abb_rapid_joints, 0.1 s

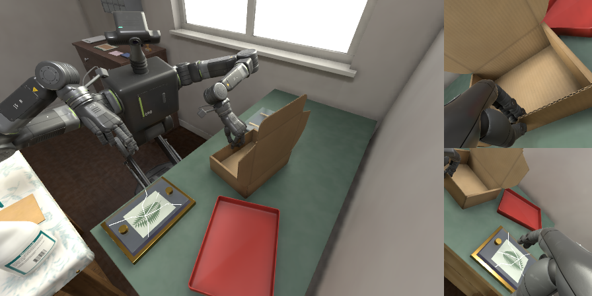R joints 132 75 -72 130 102 -93 44, 361 -263 200, 0 0 -100, 97 26 0, 96, tips 15 -12 123, 23 106 124, 6 106 125, -10 40 66, -21 39 60. L joints 118 37 -99 117 66 -82 88, 509 105 37, 0 0 -100, -100 -9 0, 0, tips 13 -38 124, 25 -48 125, 3 -52 124, -10 -41 57, -22 -41 52. Torso joints 170. Base. Camera 911 -376 605, -51 52 -68, 72 69 -1
T_ROB_R: MoveAbsJ [132.0,75.2,-72.4,129.7,102.4,-93.3,43.7], vmax, fine, tool0;
T_ROB_R: g_MoveTo 96.0;
T_ROB_R: Set_thumb [15.0,-12.3,123.0];
T_ROB_R: Set_index [23.2,105.5,124.3];
T_ROB_R: Set_middle [6.1,106.3,125.3];
T_ROB_R: Set_ring [-9.7,40.3,66.3];
T_ROB_R: Set_little [-21.1,38.9,59.9];
T_ROB_L: MoveAbsJ [117.5,36.7,-99.3,117.3,65.5,-82.3,88.3], vmax, fine, tool0;
T_ROB_L: g_MoveTo 0.0;
T_ROB_L: Set_thumb [13.4,-37.7,124.0];
T_ROB_L: Set_index [24.5,-48.4,125.1];
T_ROB_L: Set_middle [3.4,-51.6,124.5];
T_ROB_L: Set_ring [-10.1,-40.9,57.3];
T_ROB_L: Set_little [-21.5,-40.9,51.8];
Set_torso [169.7];
Set_base [0.0,0.0,0.0];

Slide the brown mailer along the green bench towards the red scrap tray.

T_ROB_R: Set_thumb [14.9,-12.0,123.1];
T_ROB_R: Set_index [23.1,105.6,124.3];
T_ROB_R: Set_middle [5.9,106.3,125.3];
T_ROB_R: Set_ring [-9.8,40.2,66.2];
T_ROB_R: Set_little [-20.9,38.9,60.0];
T_ROB_L: MoveAbsJ [116.4,37.1,-99.1,112.2,65.0,-79.7,83.7], vmax, fine, tool0;
T_ROB_L: Set_thumb [19.4,-63.7,113.0];
T_ROB_L: Set_index [20.5,-40.4,121.1];
T_ROB_L: Set_middle [5.4,-41.6,118.5];
T_ROB_L: Set_ring [-10.4,-41.2,57.1];
T_ROB_L: Set_little [-21.5,-41.9,50.8];
